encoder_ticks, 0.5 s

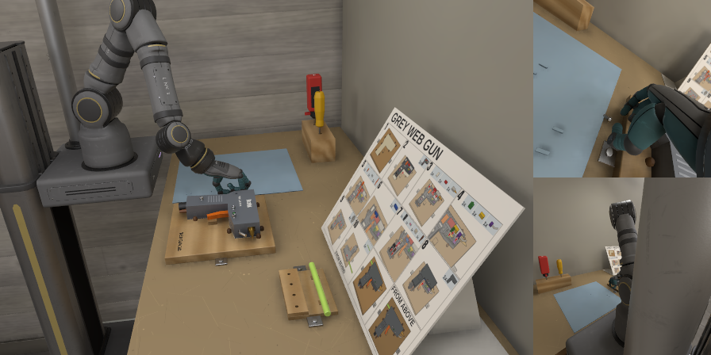R joints 10 27 -35 133 -75 -43 61, 390 -175 14, 10 19 -98, 98 -19 6, 8, tips 14 25 91, 15 54 91, 6 37 63. Torso joints 579. Base. Camera 399 -1211 535, 7 90 -42, 99 -10 -6
2162,2352,1644,3565,1199,1559,2737,8,14,25,91,15,54,91,6,37,63,579,0,0,2048

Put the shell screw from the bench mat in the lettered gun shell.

2153,2396,1672,3570,1304,1559,2682,7,14,26,91,15,53,91,6,37,63,579,0,0,2048
